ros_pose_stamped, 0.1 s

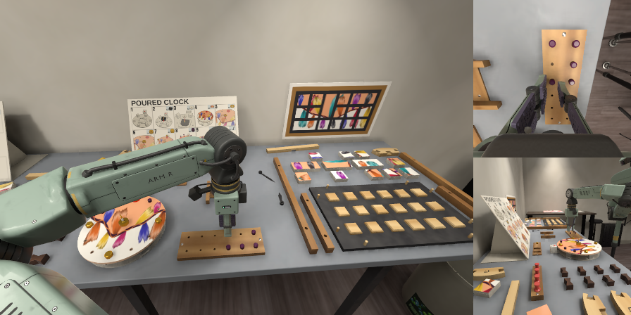R 577 16 920, 0 0 -100, -100 -5 0, 20. Base. Camera 245 -2 1363, 83 -2 -55, -2 -100 0
pose: {position: {x: 0.5771, y: 0.0159, z: 0.9203}, orientation: {x: 0.725, y: -0.689, z: -0.001, w: 0.001}}
gripper: {position: 0.0199}
base: {forward: 0.0000, left: 0.0000, turn_left: 0.000}

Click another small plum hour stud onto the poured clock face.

pose: {position: {x: 0.5763, y: 0.0161, z: 0.9052}, orientation: {x: 0.725, y: -0.689, z: -0.001, w: 0.001}}
